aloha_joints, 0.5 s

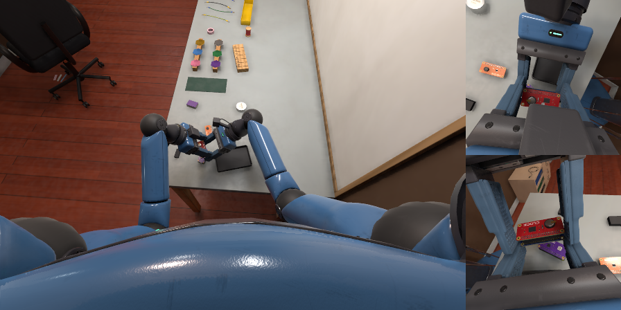R joints -17 15 80 55 -92 96, 462 89 865, -22 78 -58, 97 25 -2, 64. L joints 0 2 113 36 -103 -62, 464 87 903, 13 -57 -81, -97 -26 3, 64. Torso joints 680. Camera 92 -2 1585, 43 -2 -90, -4 -100 0
[-0.005, 0.039, 1.969, 0.622, -1.797, -1.089, 0.68, -0.291, 0.263, 1.394, 0.952, -1.605, 1.678, 0.68, 0.680]

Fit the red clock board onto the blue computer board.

[-0.009, 0.028, 1.943, 0.608, -1.764, -1.109, 0.53, -0.290, 0.264, 1.406, 0.967, -1.613, 1.681, 0.53, 0.680]
